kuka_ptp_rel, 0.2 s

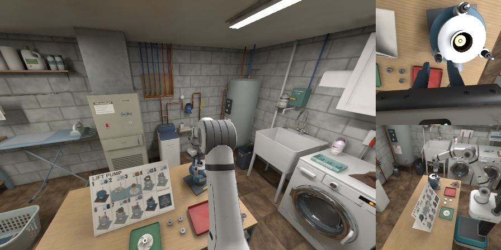R joints 14 31 89 0 60 -28, 620 -140 229, 0 0 -100, 24 -97 0, 33. Torso joints 592. Base. Camera 11 121 780, 87 -29 -39, -32 -95 0

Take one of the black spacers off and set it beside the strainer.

PTP_REL {A1 0.01, A2 1.04, A3 1.28, A4 0.01, A5 -2.35, A6 -0.03}
